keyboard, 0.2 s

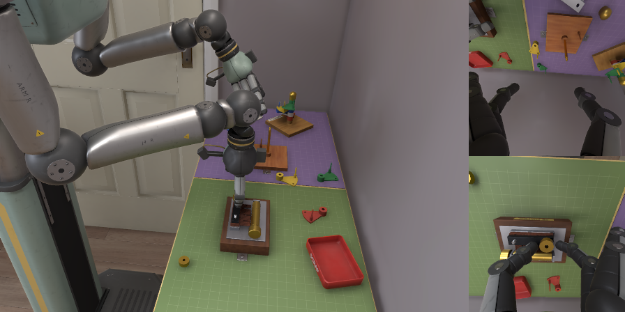R 26 583 696, 0 100 0, -2 0 100, 29, tips 0 -24 145, 23 98 134, 0 22 146, -23 99 133. L 82 443 927, 57 82 -7, 10 1 100, 92, tips 0 56 145, 23 -102 129, 0 -54 147, -23 -102 129. Base. Camera 666, 2 56 83, 100 -3 0

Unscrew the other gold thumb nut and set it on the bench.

R> f1 e24 ring 0 1 -1
